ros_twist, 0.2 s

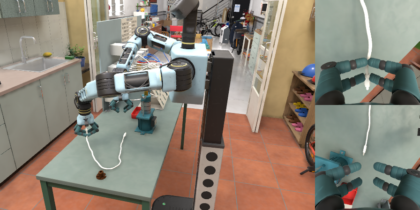R 399 -47 142, -2 4 -100, 96 28 -1, 21, tips 19 -19 109, 19 19 109, -19 19 109, -19 -19 109. L 541 110 63, 0 1 -100, 88 47 0, 0, tips 18 7 107, 19 -7 107, -19 -11 107, -19 10 107. Base. Camera 33 1129 722, 12 -91 -40, -99 -15 3

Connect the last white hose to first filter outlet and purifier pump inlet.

right_twist: {linear: {x: -0.005, y: 0.031, z: -0.110}, angular: {x: 0.00, y: 0.00, z: 0.00}}
right_gripper: {position: 0.021}
right_thumb: {thumb_x: 0.000, thumb_y: 0.000, thumb_z: 0.000}
right_index: {index_x: 0.000, index_y: 0.000, index_z: 0.000}
right_middle: {middle_x: 0.000, middle_y: 0.000, middle_z: 0.000}
right_ring: {ring_x: 0.000, ring_y: 0.000, ring_z: 0.000}
left_twist: {linear: {x: -0.001, y: 0.002, z: 0.002}, angular: {x: 0.00, y: 0.00, z: 0.00}}
left_gripper: {position: 0.000}
left_thumb: {thumb_x: 0.000, thumb_y: 0.000, thumb_z: 0.000}
left_index: {index_x: 0.000, index_y: 0.000, index_z: 0.000}
left_middle: {middle_x: 0.000, middle_y: 0.000, middle_z: 0.000}
left_ring: {ring_x: 0.000, ring_y: 0.000, ring_z: 0.000}
cmd_vel: {linear: {x: 0.000, y: 0.000}, angular: {z: 0.00}}
